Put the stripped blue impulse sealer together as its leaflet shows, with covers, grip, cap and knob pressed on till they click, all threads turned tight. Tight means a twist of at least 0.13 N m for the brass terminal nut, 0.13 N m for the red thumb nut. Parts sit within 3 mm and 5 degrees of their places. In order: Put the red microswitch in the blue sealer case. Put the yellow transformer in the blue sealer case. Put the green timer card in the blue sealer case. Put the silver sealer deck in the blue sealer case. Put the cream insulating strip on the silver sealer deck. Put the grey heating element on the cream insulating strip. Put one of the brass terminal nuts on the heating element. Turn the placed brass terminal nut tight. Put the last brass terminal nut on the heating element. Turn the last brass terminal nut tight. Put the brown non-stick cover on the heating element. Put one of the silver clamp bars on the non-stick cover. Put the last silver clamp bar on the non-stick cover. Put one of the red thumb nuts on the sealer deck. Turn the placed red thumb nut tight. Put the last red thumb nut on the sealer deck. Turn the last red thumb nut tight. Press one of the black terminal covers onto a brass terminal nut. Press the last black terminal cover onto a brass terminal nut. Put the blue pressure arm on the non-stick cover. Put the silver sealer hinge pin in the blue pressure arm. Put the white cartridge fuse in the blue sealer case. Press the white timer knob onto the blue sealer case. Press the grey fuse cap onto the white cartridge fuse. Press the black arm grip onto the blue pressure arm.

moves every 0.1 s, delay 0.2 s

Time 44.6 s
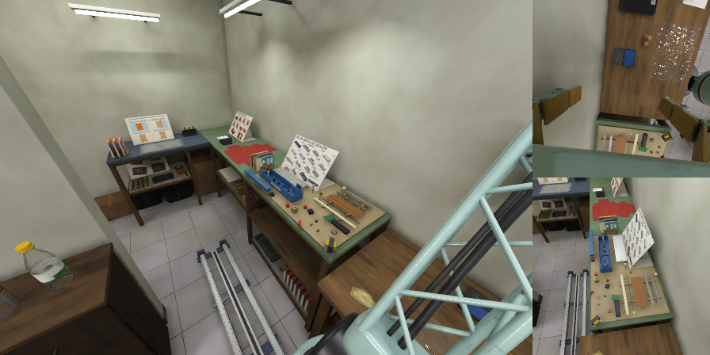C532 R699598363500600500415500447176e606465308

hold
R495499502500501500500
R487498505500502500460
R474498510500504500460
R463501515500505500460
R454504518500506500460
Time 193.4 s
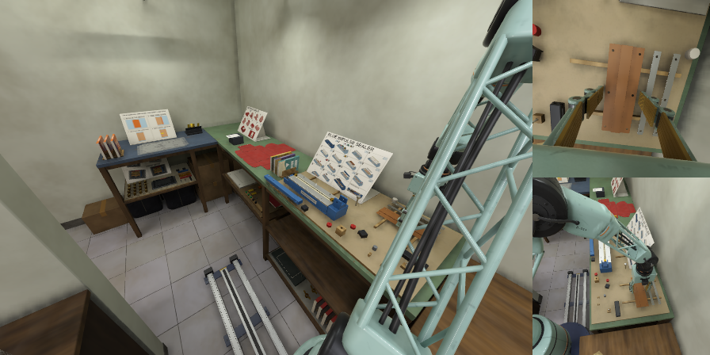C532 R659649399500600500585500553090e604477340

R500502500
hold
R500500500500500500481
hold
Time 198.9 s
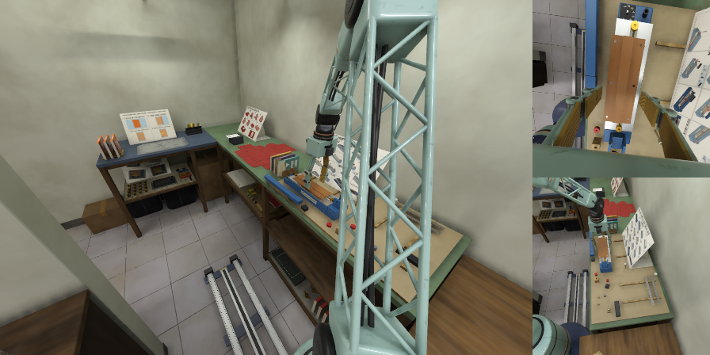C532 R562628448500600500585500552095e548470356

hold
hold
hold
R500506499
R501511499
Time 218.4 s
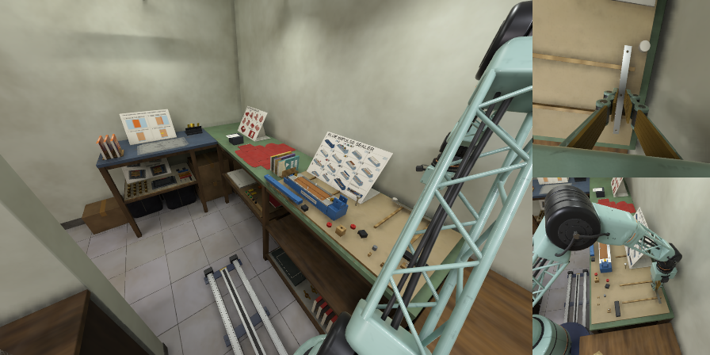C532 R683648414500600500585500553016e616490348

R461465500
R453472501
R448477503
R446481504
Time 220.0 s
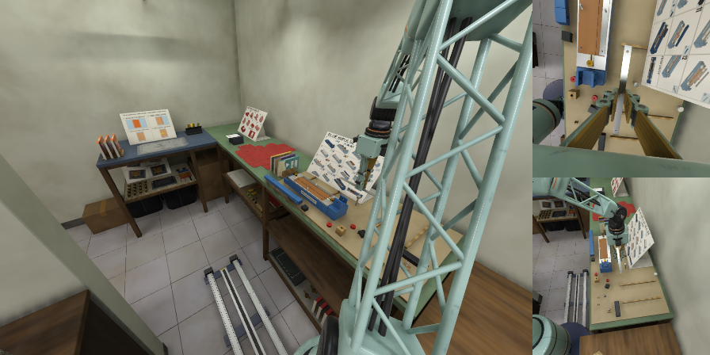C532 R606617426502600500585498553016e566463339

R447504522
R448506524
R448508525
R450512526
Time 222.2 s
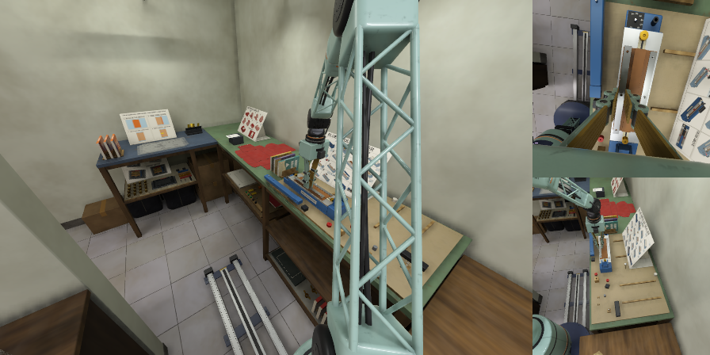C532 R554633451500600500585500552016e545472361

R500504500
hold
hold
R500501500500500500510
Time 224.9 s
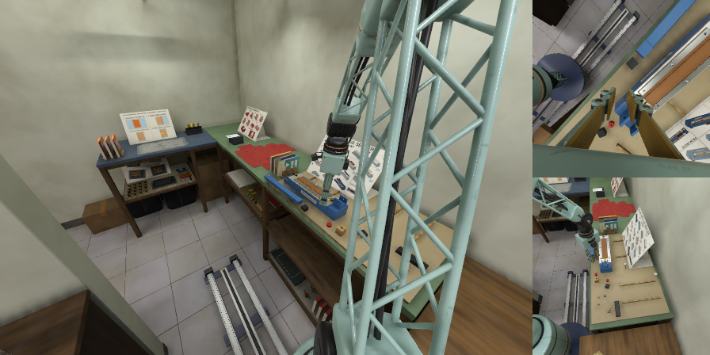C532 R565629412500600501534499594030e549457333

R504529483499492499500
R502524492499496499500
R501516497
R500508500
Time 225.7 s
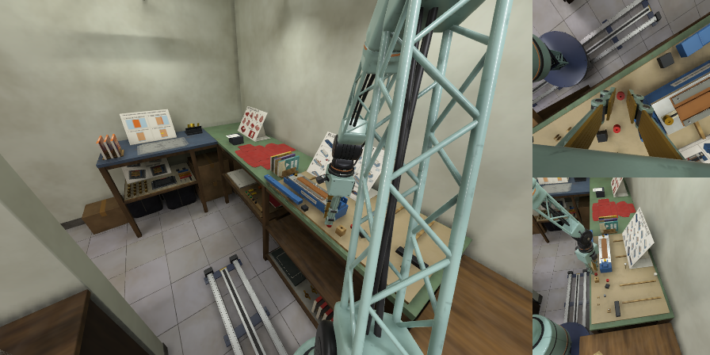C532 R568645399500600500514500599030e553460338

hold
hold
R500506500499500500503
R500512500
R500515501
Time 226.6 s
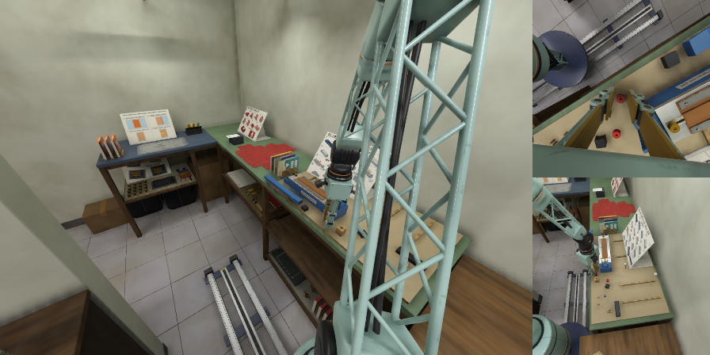C532 R568651400500600499514501599033e554463343

hold
hold
R500500500500500500480
hold
hold
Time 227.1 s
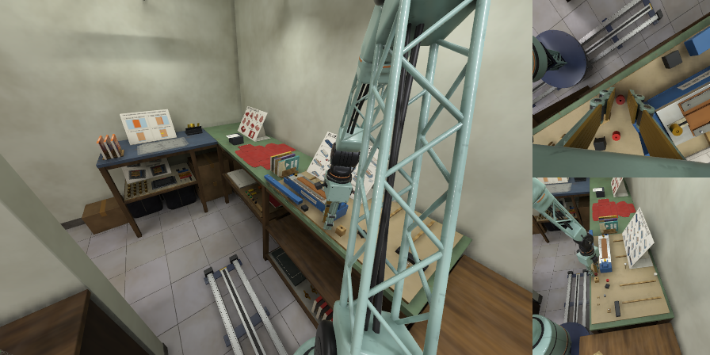C532 R568652400500600500514500599033e555464345

hold
hold
hold
hold
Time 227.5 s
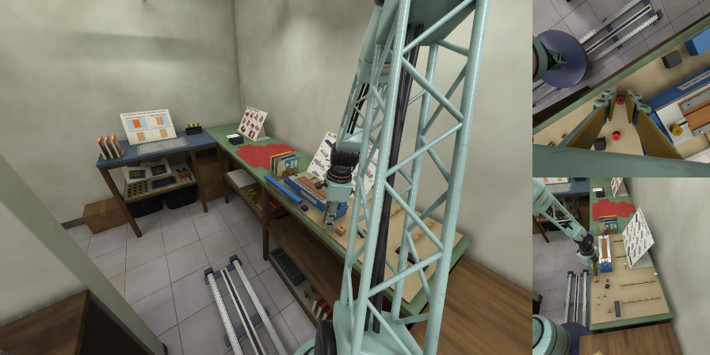C532 R568652400500600500514500599022e555464345

hold
R500491500
R499480501
R497467506500497500500
R495461515500494500500
R492459526499490500500
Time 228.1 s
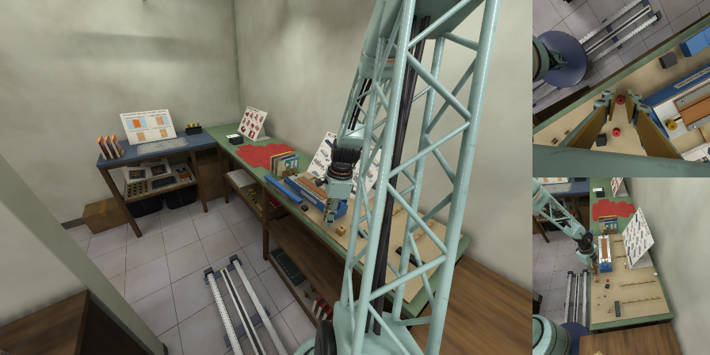C532 R568648400500600500514500599022e554462342

R488462536499486500500
R485469545499483501500
R484476548500481501500
R484484550500480501500
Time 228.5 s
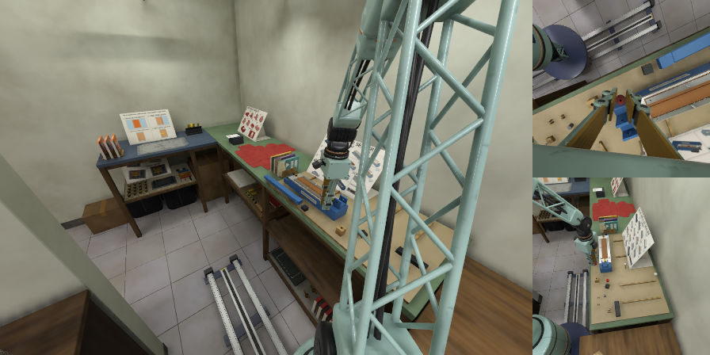C532 R565632409501600500501500600022e549458334

R484488550501480501500
R484495551502480501500
R484500548502481501500
R485508543502483500500
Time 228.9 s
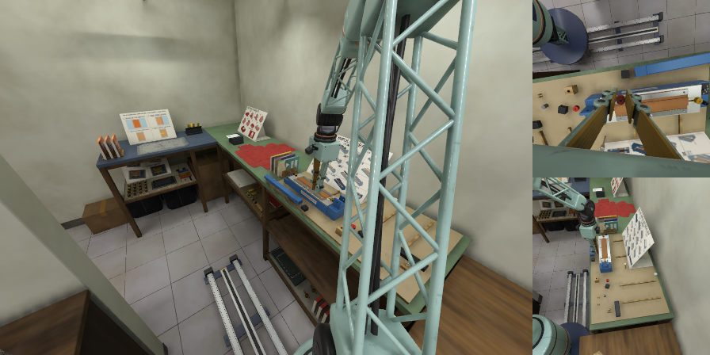C532 R559624429500600498473502596022e546461342

R488513534502487500500
R493515522502492501500
R496513511502496501500
R499509504502498501500
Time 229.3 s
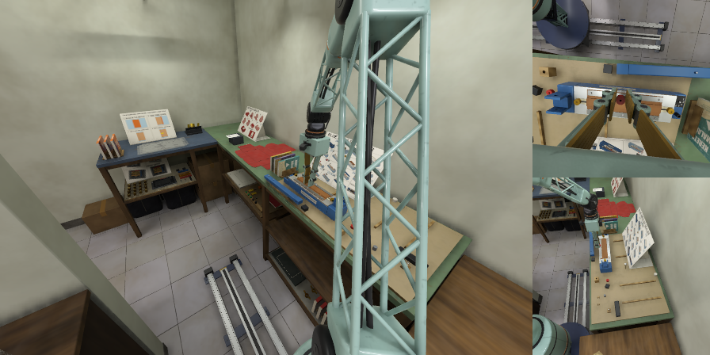C532 R552626447501600498450502587022e543468355

R499506502
hold
R500501500
hold
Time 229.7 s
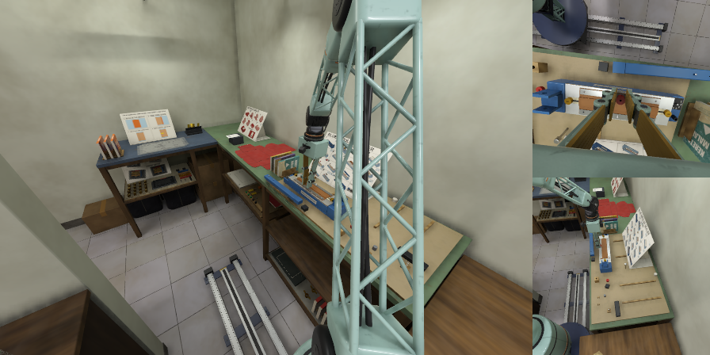C532 R552630449500600500448500585022e543471358

hold
hold
R500503499
R500505498
R500507499
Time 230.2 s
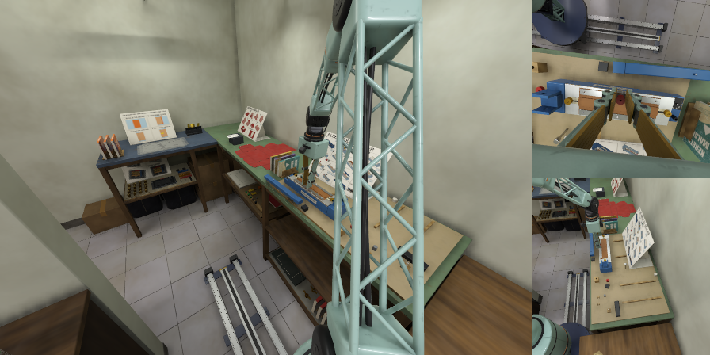C532 R552630449500600500448500585022e544471358

R500507499
R500507500
R500506499
R500504499
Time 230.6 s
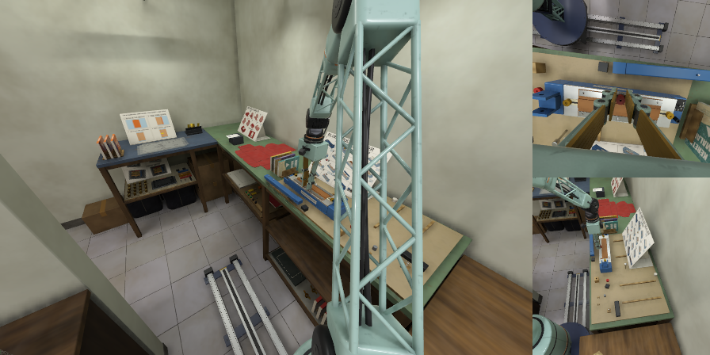C532 R552632449500600500448500585022e544471359

R500501499499500500500
hold
hold
R500501499499500500510
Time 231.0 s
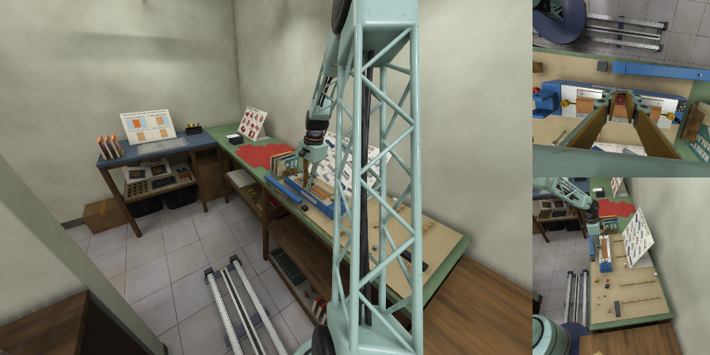C532 R552634449500600501448499585022e544472360

R500501499499500500504
hold
hold
hold
hold
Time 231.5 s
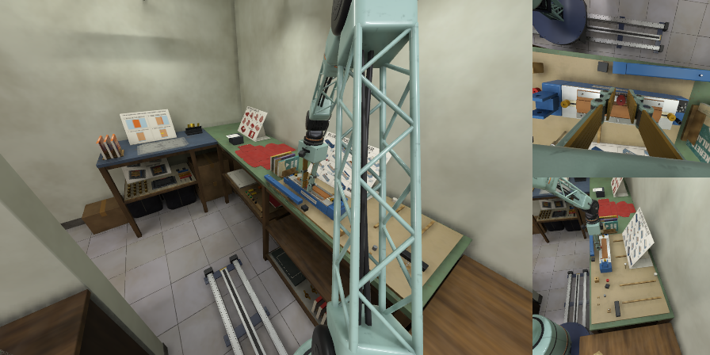C532 R552634448500600500448500585026e544472360

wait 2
R498501500
R497501499
R498501497
R504500497
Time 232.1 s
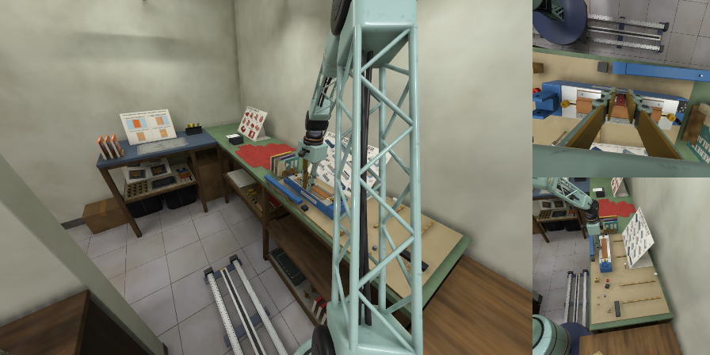C532 R551634449500600500448500585026e544472360

R516500505
R525500514
R519500515
R504500509
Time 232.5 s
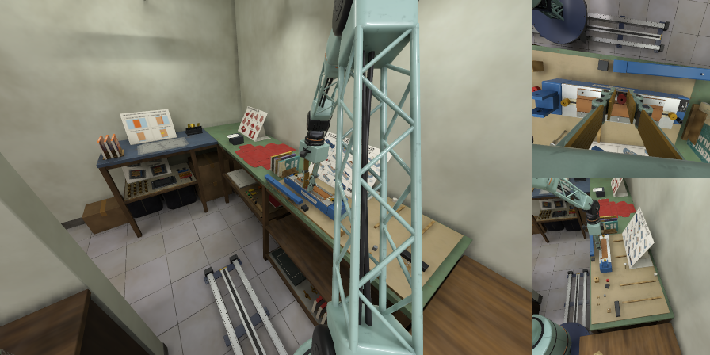C532 R555634450500600500448500585027e545472360

R485500497
R475500487
R481500485
R496500490
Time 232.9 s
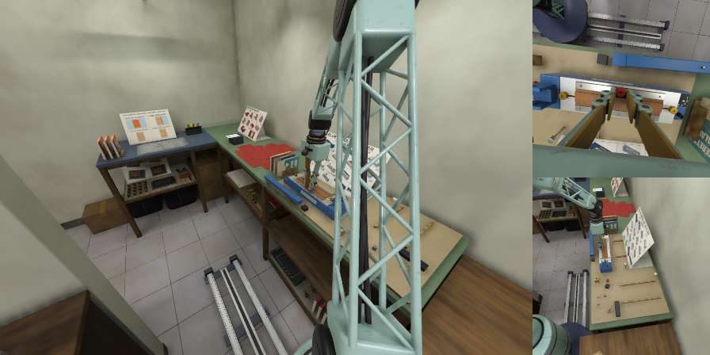C532 R554635451500600499448501585027e546474363

R516500502
R525500513
R519501515
R504501510
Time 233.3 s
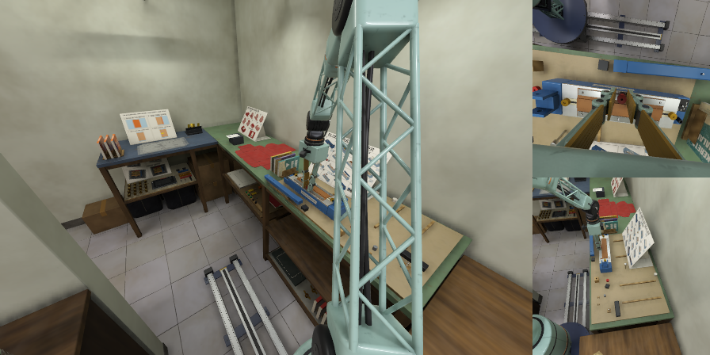C532 R555634450500600500448500585028e545472360

R484500498
R475500487
R480500485
R496499490
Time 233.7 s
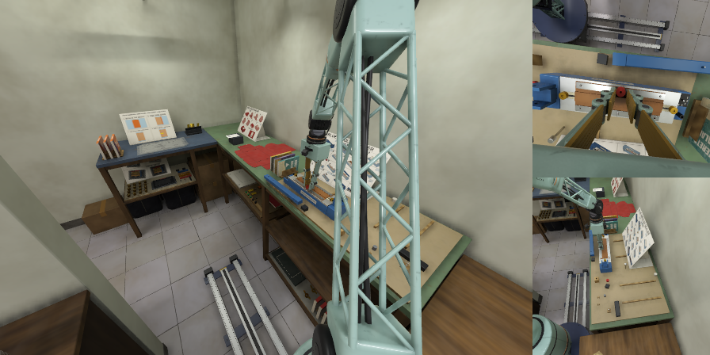C532 R554635451500600499448501585027e546474363

R516500502
R526500512
R519500515
R504500510
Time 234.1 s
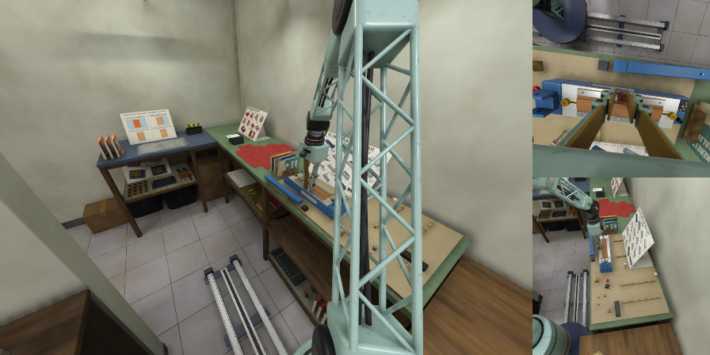C532 R555634450500600500448500585027e545472360

R484500498
R475501487
R480500485
R496500490
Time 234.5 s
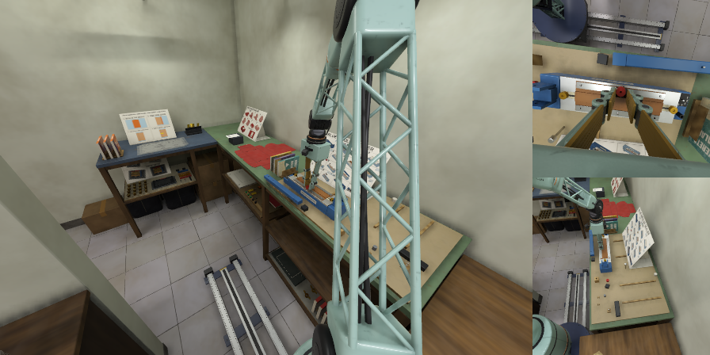C532 R556634452499600499448501585027e546474363

R515500502
R525500513
R520500515
R504500510
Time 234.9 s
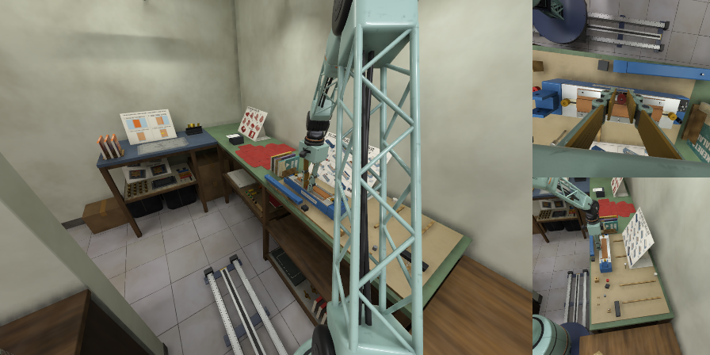C532 R553634449500600500448500585027e545472360

R485500498
R475500487
R481500485
R496500490
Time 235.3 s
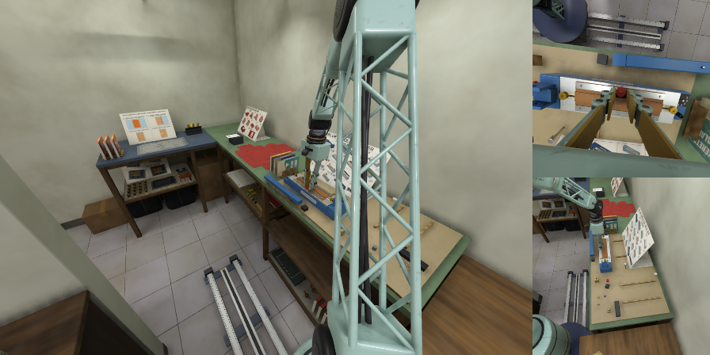C532 R554635451499600499448500585027e546474363

R516501502
R525500513
R520500515
R504500510
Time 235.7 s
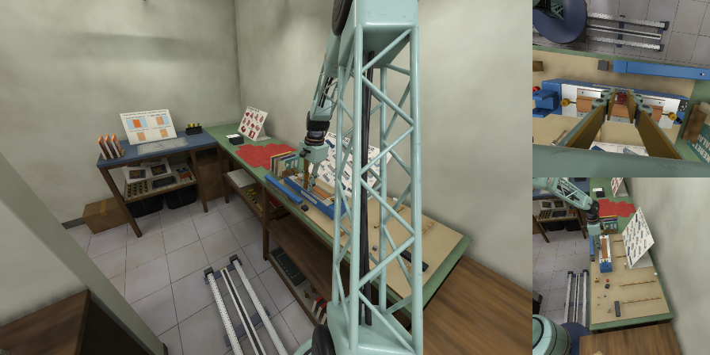C532 R555634450500600500448500585027e545472360

R484500498
R475500487
R480500485
R493500489
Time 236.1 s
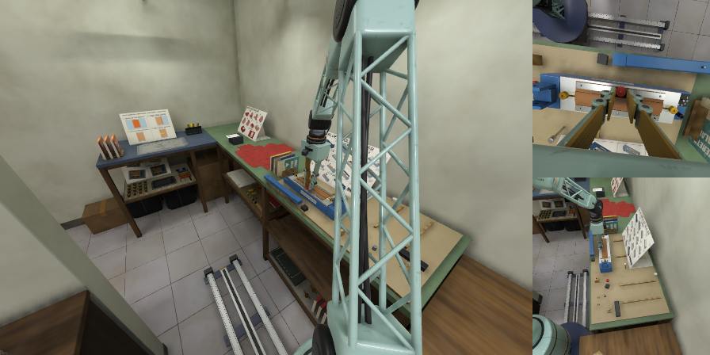C532 R554635451499600499448501585027e546474363

R502500494
hold
hold
R514500504
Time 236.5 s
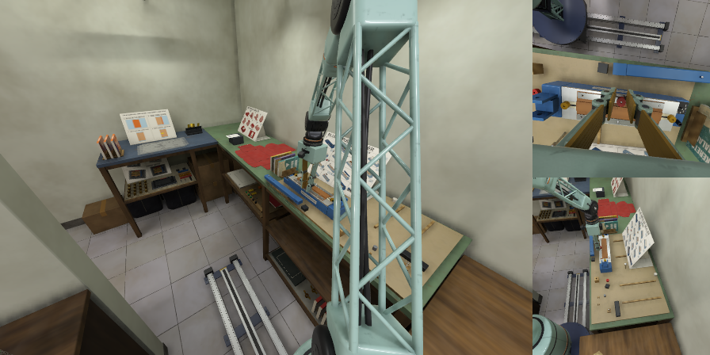C532 R551635448500600500448500585027e543472359

R524500509
R520500510
R504500506
R487500495
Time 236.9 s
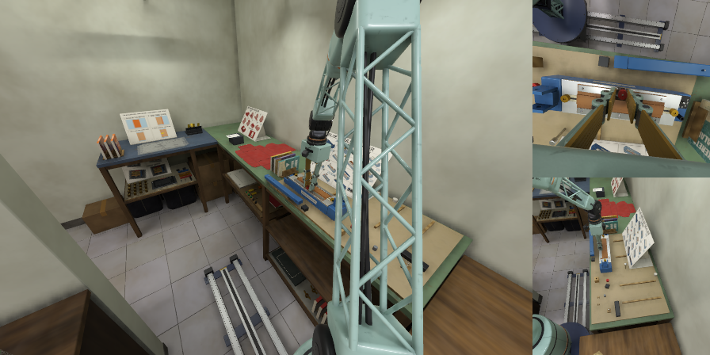C532 R557635451499600500448499585028e546473361

R476500487
R482499484
R498500490
R517500502
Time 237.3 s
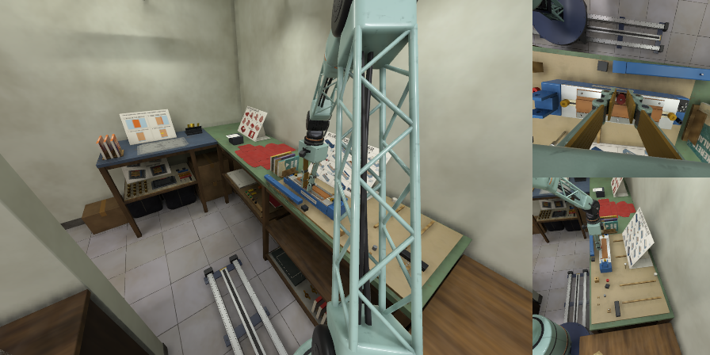C532 R551634448500600500448500585026e544472361

R527500511
R523500513
R506500508
R487500496
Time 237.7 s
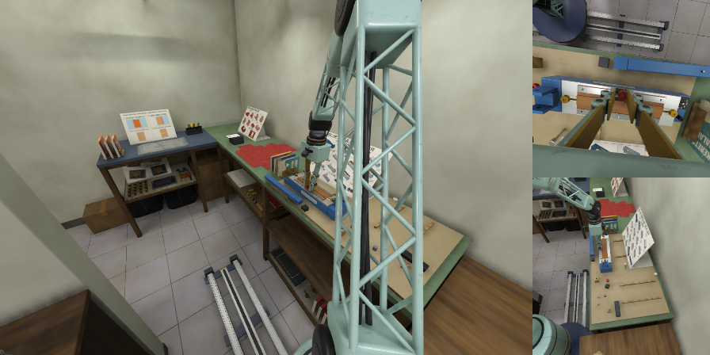C532 R556634450499600501447499585028e545472360

R476500487
R482500484
R498500489
R517500502
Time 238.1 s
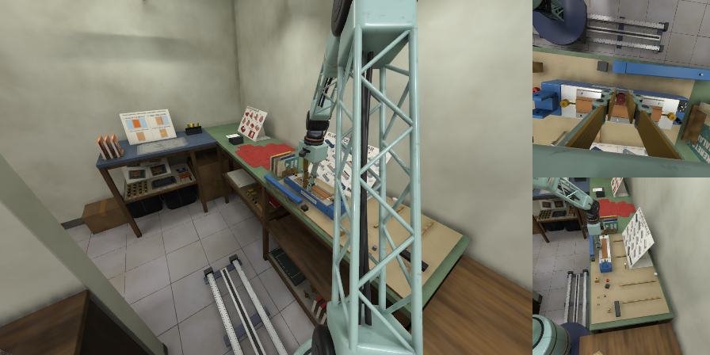C532 R551634448500600500448500585026e544472361

R528500512
R524500514
R506500508499501499500
R487500496
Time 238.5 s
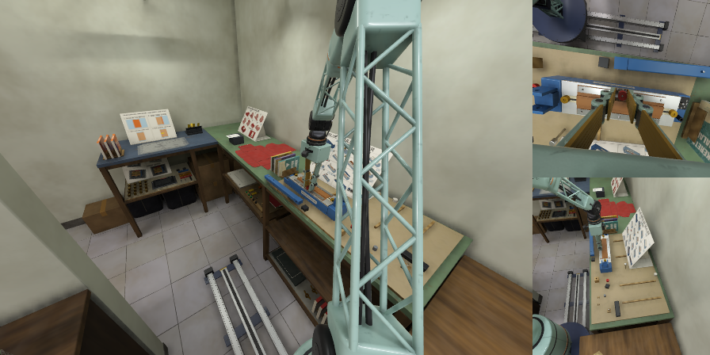C532 R556634450499600500447499585029e545472360

R476500487
R483500484
R498500490
R517500503
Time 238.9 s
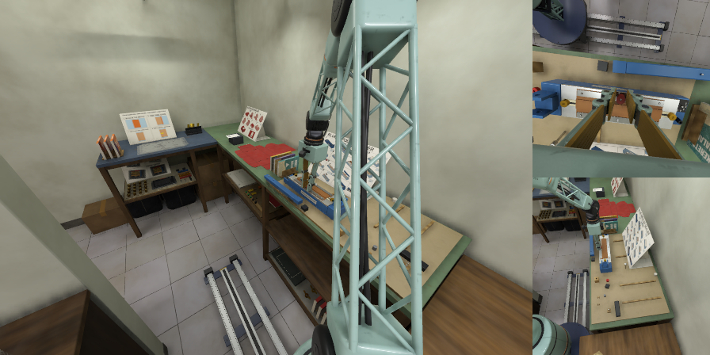C532 R552634449500600500448500585026e544472360

R527500512
R523500514
R507500508
R488501497
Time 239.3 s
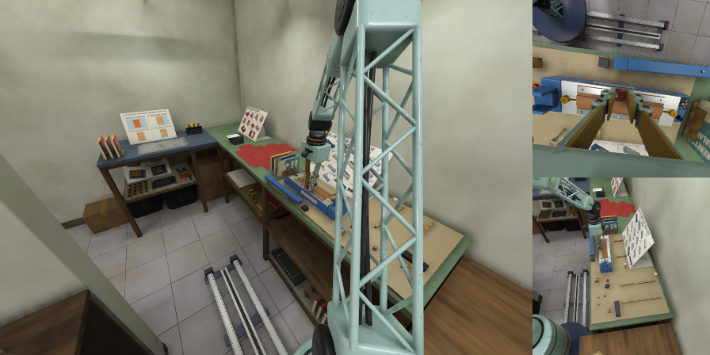C532 R556634450499600501447499585028e545472360

R477501487
R482499484
R496500488
R503500494
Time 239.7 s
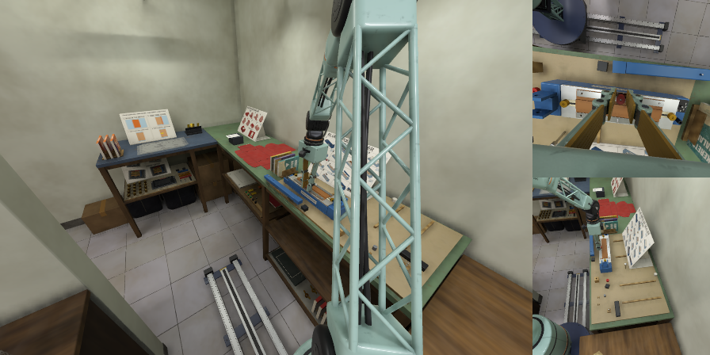C532 R551635448500600500448500585026e544472361

hold
hold
hold
R517500508
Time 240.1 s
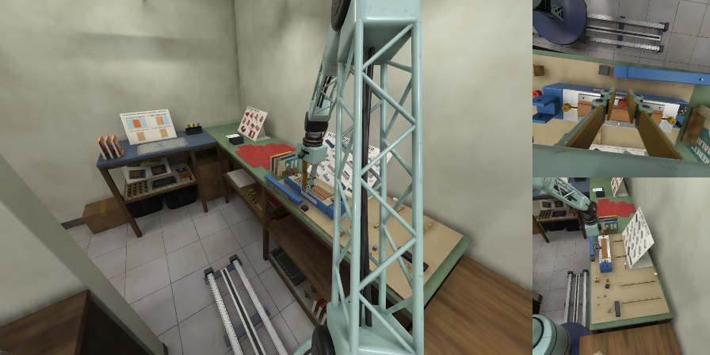C532 R551634446500600501448499585028e543470358

R528500518
R526501520
R507501511
R487500498
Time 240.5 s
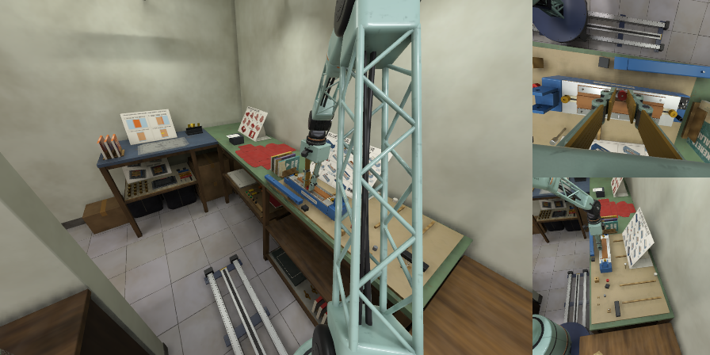C532 R556634451499600500447499585027e545472360

R476501488
R482500484
R497500489
R517500503
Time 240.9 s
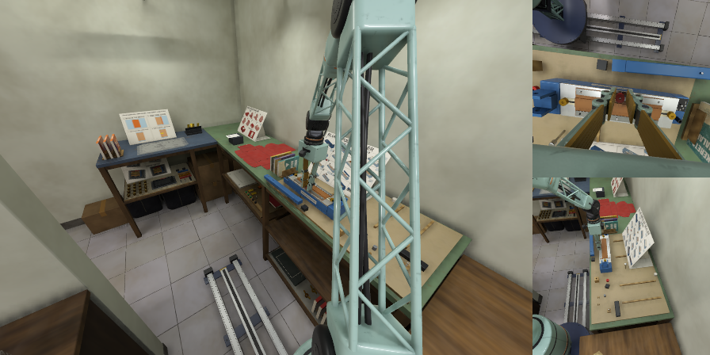C532 R551635449500600500448500585026e544473361

R526500513
R523500516
R505501510
R487501498
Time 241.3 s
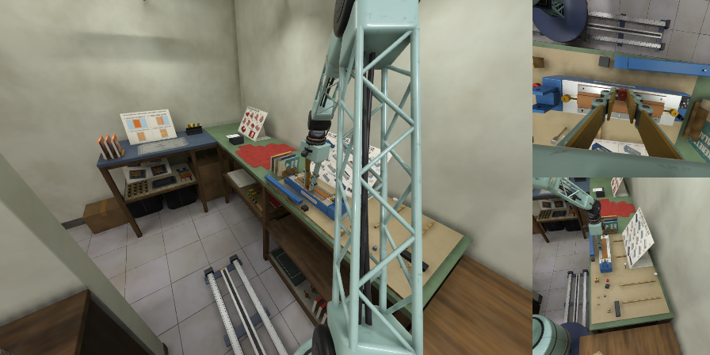C532 R557634451500600500448500585027e545473361

R475500487
R482499484
R495500488
hold
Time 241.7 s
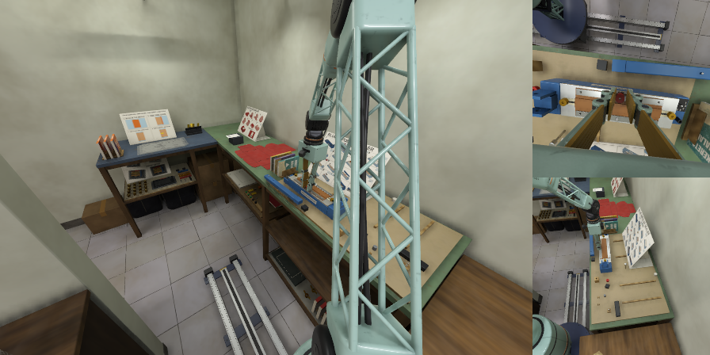C532 R551634449501600500448500585026e544473361

R502500497
R502500498
hold
R503500499
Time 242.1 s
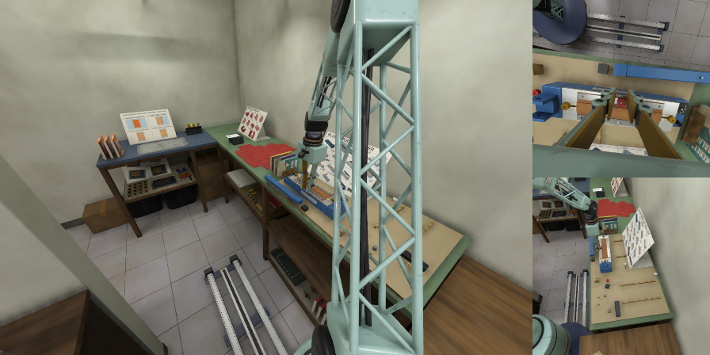C532 R551635447500600501448500585028e543471359

R508500505
R513500511499501500473
R512500510
hold
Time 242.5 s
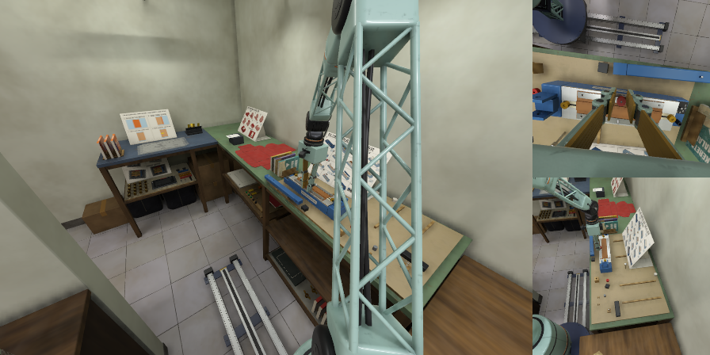C532 R553634448500600500448500585026e544471359

hold
hold
hold
R500500500500507499500
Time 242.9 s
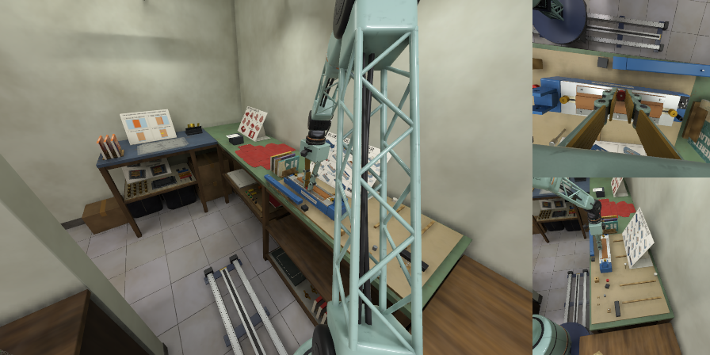C532 R555634450499600500448500586021e545473361

R500500501500517499500
R500500501500529500500
R500500501500538500500
R500500500500543500500
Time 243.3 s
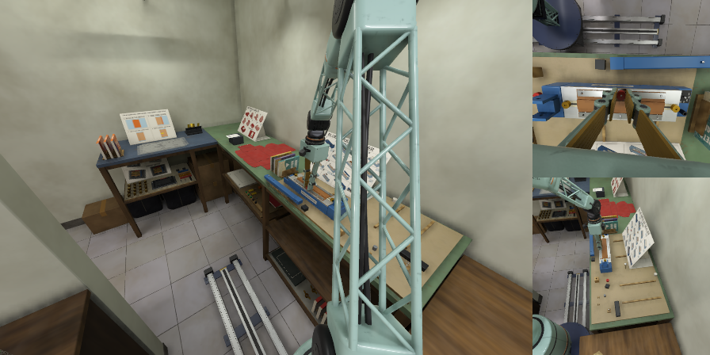C532 R555634450500600500457500590021e545473361

R499500500500544500500
R500500500501544500500
R500500501500544500500
R500500501500543500500
